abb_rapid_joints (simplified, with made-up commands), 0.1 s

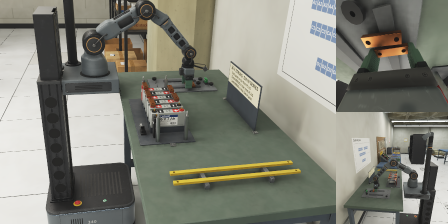R joints -2 52 87 0 41 2, 577 15 30, 0 0 -100, 0 -100 0, 69. Torso joints 579. Base. Camera 55 -1826 739, 20 88 -42, 98 -20 4
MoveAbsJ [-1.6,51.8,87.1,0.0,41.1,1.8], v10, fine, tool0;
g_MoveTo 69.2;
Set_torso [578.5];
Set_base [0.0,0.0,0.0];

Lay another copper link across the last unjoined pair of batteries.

MoveAbsJ [-1.7,51.3,87.3,0.0,41.4,1.8], v20, fine, tool0;
g_MoveTo 59.3;
